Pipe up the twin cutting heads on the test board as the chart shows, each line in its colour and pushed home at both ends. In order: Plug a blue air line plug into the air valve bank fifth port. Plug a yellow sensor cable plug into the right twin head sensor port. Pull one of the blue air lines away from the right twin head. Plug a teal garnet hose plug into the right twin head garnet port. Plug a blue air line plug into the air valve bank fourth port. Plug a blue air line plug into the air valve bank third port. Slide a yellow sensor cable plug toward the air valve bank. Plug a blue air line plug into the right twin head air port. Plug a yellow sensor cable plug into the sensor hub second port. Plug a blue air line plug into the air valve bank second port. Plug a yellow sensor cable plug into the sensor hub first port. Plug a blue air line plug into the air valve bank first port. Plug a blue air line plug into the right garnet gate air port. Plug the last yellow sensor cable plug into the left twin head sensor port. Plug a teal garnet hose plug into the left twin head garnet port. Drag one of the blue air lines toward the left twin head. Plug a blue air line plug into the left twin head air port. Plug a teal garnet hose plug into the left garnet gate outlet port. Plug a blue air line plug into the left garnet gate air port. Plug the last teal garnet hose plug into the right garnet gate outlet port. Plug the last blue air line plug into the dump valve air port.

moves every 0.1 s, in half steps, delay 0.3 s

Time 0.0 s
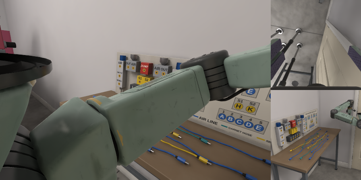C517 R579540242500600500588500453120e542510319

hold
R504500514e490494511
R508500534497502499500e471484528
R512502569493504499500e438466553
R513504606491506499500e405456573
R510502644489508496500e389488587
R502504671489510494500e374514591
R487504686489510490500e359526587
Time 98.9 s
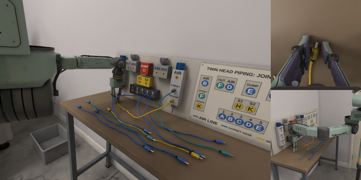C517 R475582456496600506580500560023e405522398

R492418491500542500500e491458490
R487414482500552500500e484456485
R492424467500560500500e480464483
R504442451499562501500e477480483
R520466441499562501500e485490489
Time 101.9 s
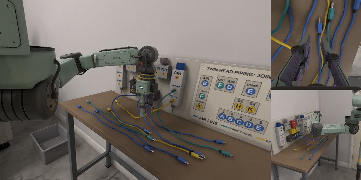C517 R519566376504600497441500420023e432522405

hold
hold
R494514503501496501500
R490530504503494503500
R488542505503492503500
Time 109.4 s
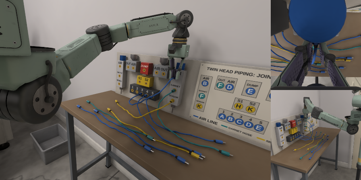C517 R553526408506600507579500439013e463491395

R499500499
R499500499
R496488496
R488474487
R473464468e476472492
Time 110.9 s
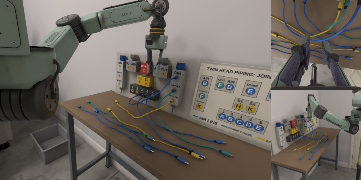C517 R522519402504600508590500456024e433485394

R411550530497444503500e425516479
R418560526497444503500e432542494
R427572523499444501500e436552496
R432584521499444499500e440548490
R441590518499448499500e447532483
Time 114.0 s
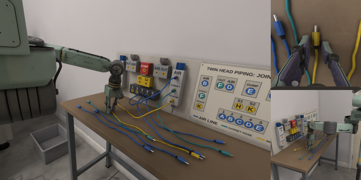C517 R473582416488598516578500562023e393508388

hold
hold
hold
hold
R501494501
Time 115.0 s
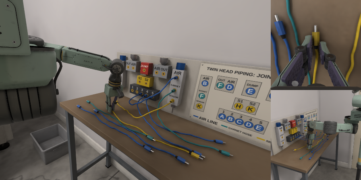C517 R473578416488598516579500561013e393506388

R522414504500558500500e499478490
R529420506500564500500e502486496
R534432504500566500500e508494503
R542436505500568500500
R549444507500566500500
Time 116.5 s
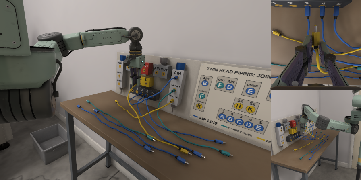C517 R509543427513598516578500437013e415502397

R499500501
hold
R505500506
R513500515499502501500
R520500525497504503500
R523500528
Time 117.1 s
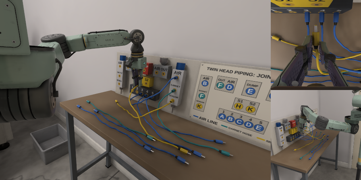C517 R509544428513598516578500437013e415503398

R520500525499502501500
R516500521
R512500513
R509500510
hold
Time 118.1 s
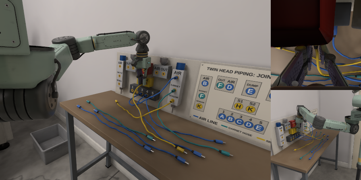C517 R516544436512598514576500435013e425504401

R508502512e507492499
R511502515503498497500e507492499
R511502515e506498500
R512502516
R511502515504500499500
hold
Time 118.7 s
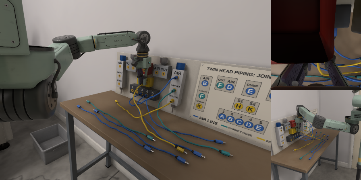C517 R517544437512598514576500436013e426503401

hold
R501500504501500499500
R499500499
R497500497
R497500497500500500500
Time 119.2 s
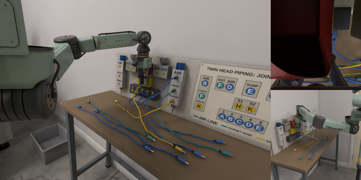C517 R517544437511598514577500436013e427503401

hold
hold
R500500500500500500500
hold
hold
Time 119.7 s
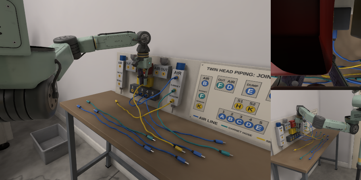C517 R517544437512598515577500436013e426503401

hold
R499500499500500500510
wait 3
R500498500
R496490496
R491478490499500501500
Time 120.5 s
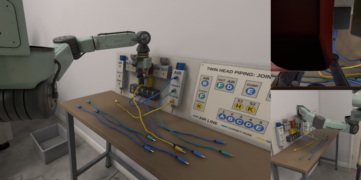C517 R517544437512598515577500436024e426503401

R476466471
R461462454
R439478445500488500500e432482476
R420504448500472500500e418488469
R417524456500456500500e418494466
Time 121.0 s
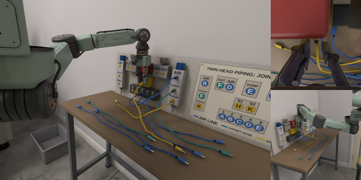C517 R515540435512598514577500436024e424502400

R420532465499444499500e429496467
R430532474497438500500e443492470
R434532478499436501500e452488471
R437532479499434501500e460486471
R440530482500436500500e464488473
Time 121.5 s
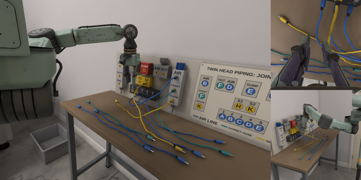C517 R497541423508598518591500459024e405499392

R441530483500436500500e467488473
R441532483500436500500e469488472
R443532482499438501500e471492475
R439534480499436501500e467520484
R436538480500436500500e462534485
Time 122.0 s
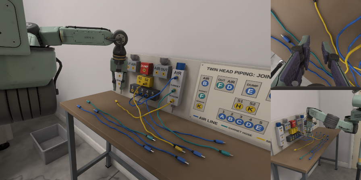C517 R481549418497598520599499516024e394496385

R433544480500438500500
R437550481499448501500
R447554483499462501500
R467552490501478501500
R487542495
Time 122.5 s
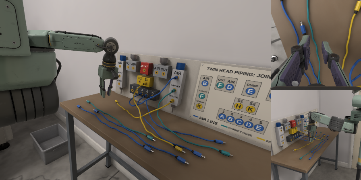C517 R463560412487598515572499569024e383501378

R497524500500498500500
R500510500
hold
hold
R500516500500502500496
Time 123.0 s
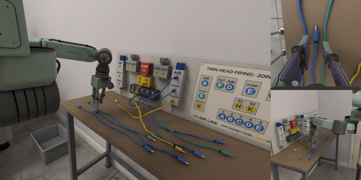C517 R457570410485598513562500578024e380504376

R500532500e501508504
R500544497
R500546497
R500540497
R500530500
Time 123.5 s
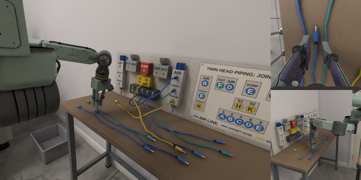C517 R457574410485598513563500578020e380506377

R500518500
R500510500
R500506500
hold
hold
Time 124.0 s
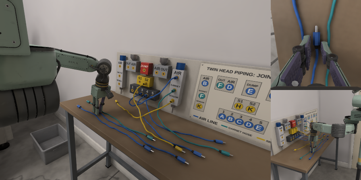C517 R457582410485598513563500578020e380510378

R500504500500502500480
hold
hold
hold
hold
hold
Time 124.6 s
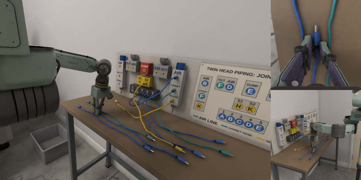C517 R457582410485598512563500577014e380510378

hold
hold
R500496503
R500482503
R503460503500502500500
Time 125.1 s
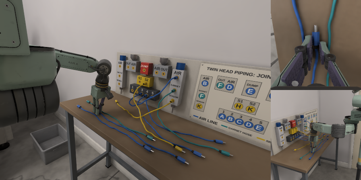C517 R457582410485598512563500577014e380510378

R510436505500508500500e510464496
R525422513500520500500
R541418522501538501500
R550428525499550501500
R553436525500558500500
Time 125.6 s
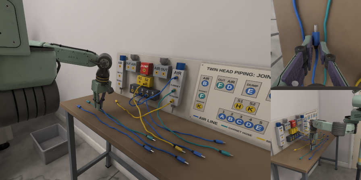C517 R458573411486598513566500575013e380507377

R553440525500560500500e529488520
R551446526500560500500e529490520
R551450526500560500500e530496521
R552452528501562499500e529502523
R552456531501562499500e533504524
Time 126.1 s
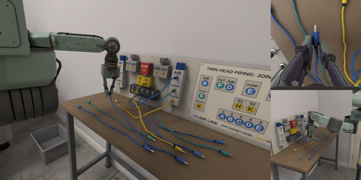C517 R471555417492598518593500537013e388501382

R554460535500562500500e536506527
R553472541500560500500e540512529
R554484551503560500500e541518530
R551510553503560500500e538530530
R547542552501558499500e531542528
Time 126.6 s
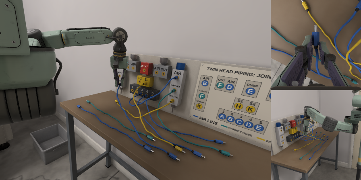C517 R486543426504598519598500479013e398502390

R534570540501546499500e517550522
R520580525501530499500e505550514
R509574513501516499500
R505554506
R503532503500502500500
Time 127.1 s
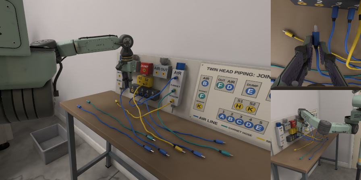C517 R496554437512598516580500439013e405512396

R501514501
R500504500
hold
hold
R509500510
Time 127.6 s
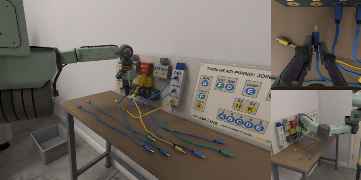C517 R497562438513598516578500437013e405517397

R517500522500502500500
R523500528
R523500528501502501500
R520500522e524494508
R515500516501502499500e515494505
R508498512
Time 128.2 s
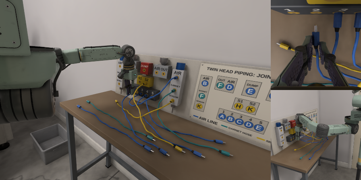C517 R500562442513598515577500436013e409517399

R507498510
hold
hold
hold
R507500507
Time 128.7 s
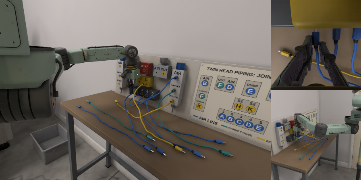C517 R503562446513598515576500436013e413516400

R511500512
R512502513503500497500
R512502513
R512502516
R513502518504500496500
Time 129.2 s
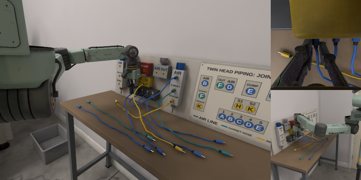C517 R504562446513598515577500436013e415517401

hold
hold
R504500504503500497500
R499500499501500499500
R497500497
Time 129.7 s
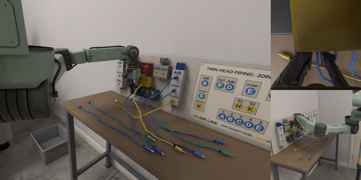C517 R504562447513598515576500435013e416517401

hold
hold
R499500496499500501510
hold
hold
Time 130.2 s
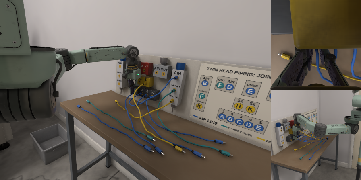C517 R504562447514598516576500435013e415517401

hold
R500498500
R496486496
R489474488500498500500
R477464472500492500500e475476487
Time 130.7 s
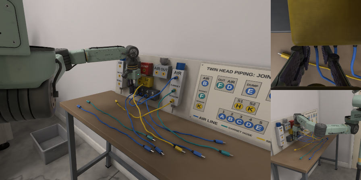C517 R504562447513598515576500436024e415517401

R464466460500484500500e461474481
R452476462500466500500e456476478
R446490476500448500500e459480478
R448504496499436501500e471484483
R453512513499434501500e482490489
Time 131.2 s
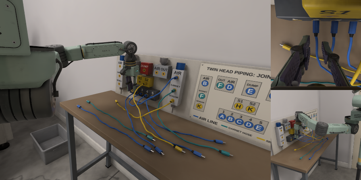C517 R500556442512598516580500440024e410513398

R456518526499436501500e493494495
R459518529500438500500e499496499
R460522531500436500500e499498499
R463526531500438500500e501502501
R469538525500444500500e503508503
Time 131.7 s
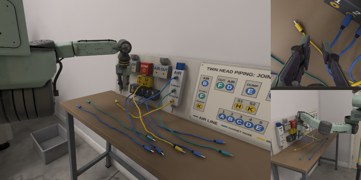C517 R486557442501598520600500493024e403510395

R478544517500454500500
R488542508500472500500
R496536504
R500522500
hold
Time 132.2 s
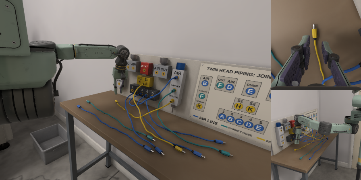C517 R478566449492598518591500540024e404512395

hold
R500500500500500500500
R500502500
R500516500
R500532500
R500544500e500516503
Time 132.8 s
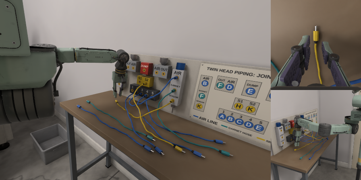C517 R478570449492598518591500542024e403514396

R500546500
R500540500
R500532500
R500520500
R500512500
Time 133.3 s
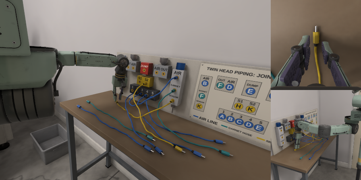C517 R478578449491598518591500542024e403517396

hold
hold
R500504500500500500476
hold
hold
hold
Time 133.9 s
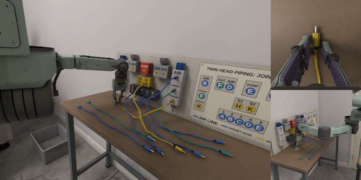C517 R478582449492598518591500542024e403520396

hold
hold
hold
hold
R503494500
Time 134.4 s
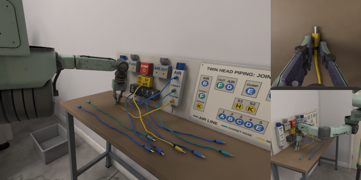C517 R478582449491598518591500542014e403520396

R503482500
R501456499500502500500
R502430493500508500500e496462493
R507412480500520500500e492452488
R513406464499538501500e489454485
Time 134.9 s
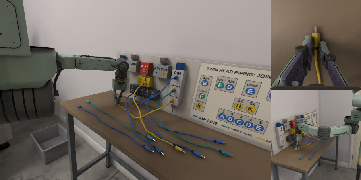C517 R479581449492598518591500542013e403519396

R516408453497550500500e489462485
R518412448497556500500e487468485
R521418446497558500500e491470487
R522422444497560500500
R525424447497560500500
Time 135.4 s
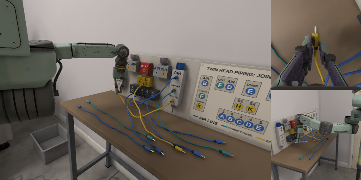C517 R481560442496598520598500520013e401509393

R529422452497560500500
R544432474499560501500e532482511
R559456511499554501500e554488524
R562492538497546503500e562502530
R550534546499530501500
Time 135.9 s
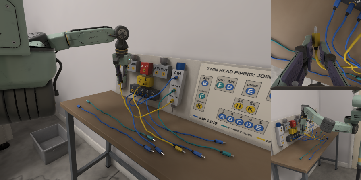C517 R487539429506598518595500468013e400503391

R529556535501516499500
R516552521
R507532510
R503514503
R500504500
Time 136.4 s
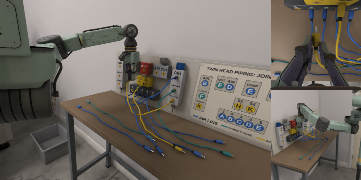C517 R499540435510599513578500438013e412506397

hold
hold
hold
R509500510
R519500521500498500500
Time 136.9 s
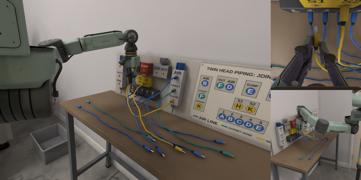C517 R500544436511598514578500437013e412508398

R524502527
R521502527501496499500e525494507
R517500522
R513500518
R511500512
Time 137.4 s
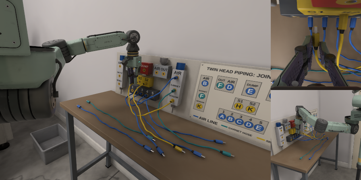C517 R503544440511599513578500438013e416508399

R508500509
hold
hold
hold
R504500507501500499500
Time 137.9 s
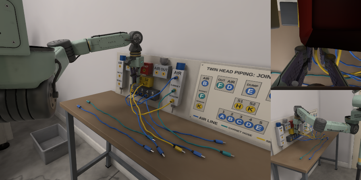C517 R507544443511598514579500439013e420508400

R508500512
R511500515503500497500
R511500515
R511500515
R511500515
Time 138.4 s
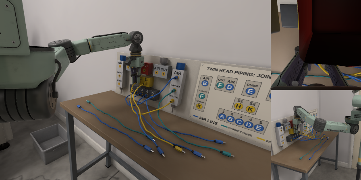C517 R507544444511598514579500439013e421508401

hold
hold
R503500503
R499500499503498500500
R497498497
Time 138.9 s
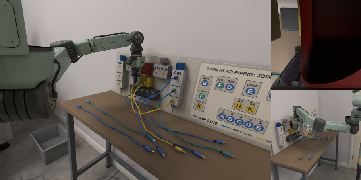C517 R508544445511598514579500439013e422508401

R497498497500500500500
hold
hold
R500498500
hold
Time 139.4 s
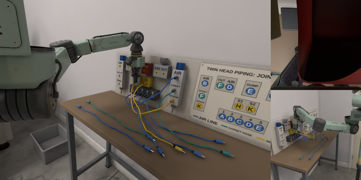C517 R508544445511598515579500439013e421508401

hold
hold
R499500499500500500510
hold
hold
hold
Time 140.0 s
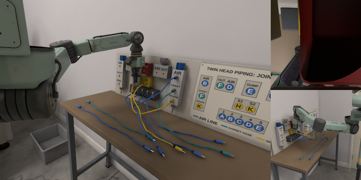C517 R508544445511598514579500439013e421508401

hold
hold
R499494499
R493482493
R484470479
R465462459
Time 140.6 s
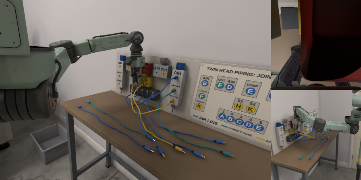C517 R508544445511598514579500439024e421508401

R443470446500496500500e437484476
R415492448500486500500e412496466
R397516455499472501500e401508460
R393530465499456501500e402512454
R398534474497444500500e414508453
